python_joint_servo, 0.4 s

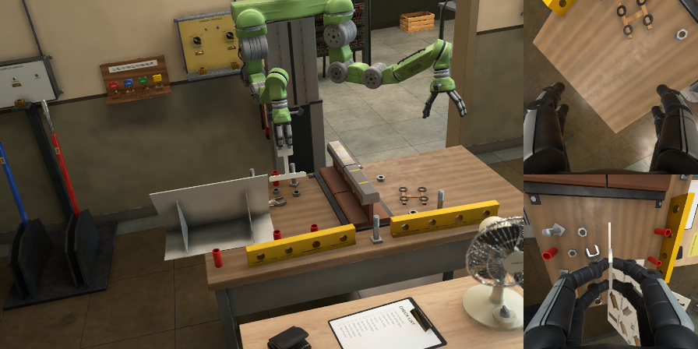R joints -5 -29 96 55 52 -141 57, 503 -174 268, 23 -3 -97, 97 2 23, 0, tips 19 -7 146, 18 7 146, -18 6 146, -18 -8 145. L joints 42 0 75 47 67 -144 65, 482 499 270, 25 0 -97, -68 -71 -18, 126, tips 18 74 147, 18 -74 147, -18 -74 147, -18 74 147. Torso joints 772. Base. Camera 2199 -454 1099, -87 9 -48, 17 98 -12
right.servo_j([-0.081, -0.507, 1.684, 0.960, 0.906, -2.460, 1.002])
right.gripper.move(0.000)
right.move_thumb(0.019, -0.007, 0.146)
right.move_index(0.018, 0.007, 0.146)
right.move_middle(-0.018, 0.006, 0.146)
right.move_ring(-0.018, -0.008, 0.145)
left.servo_j([0.730, 0.008, 1.302, 0.824, 1.170, -2.508, 1.130])
left.gripper.move(0.126)
left.move_thumb(0.018, 0.074, 0.147)
left.move_index(0.018, -0.074, 0.147)
left.move_middle(-0.018, -0.074, 0.147)
left.move_ring(-0.018, 0.074, 0.147)
torso.move(0.772)
base.move(0.000, 0.000, 0.000)

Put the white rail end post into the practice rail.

right.servo_j([-0.390, -0.512, 1.681, 1.021, 0.722, -2.360, 1.185])
right.move_thumb(0.019, 0.026, 0.123)
right.move_index(0.018, -0.038, 0.109)
right.move_middle(-0.018, -0.037, 0.110)
right.move_ring(-0.018, 0.035, 0.110)
left.servo_j([0.729, 0.011, 1.299, 0.823, 1.169, -2.506, 1.129])
